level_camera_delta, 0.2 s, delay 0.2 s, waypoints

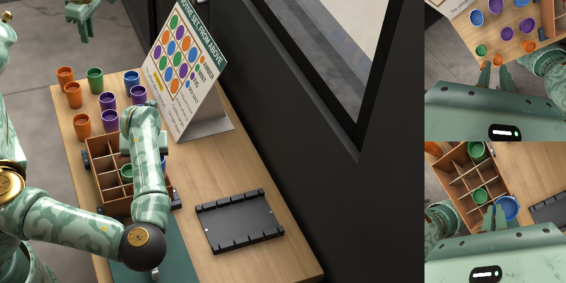R -144 1091 1006, -2 93 36, 100 0 7, 5. L -336 998 1392, 0 100 0, -35 0 -94, 20. Base. Camera 1258, 1 71 70, 100 -2 0

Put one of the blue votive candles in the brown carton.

R500509501499500500495 L500500500500499500500 B500500500
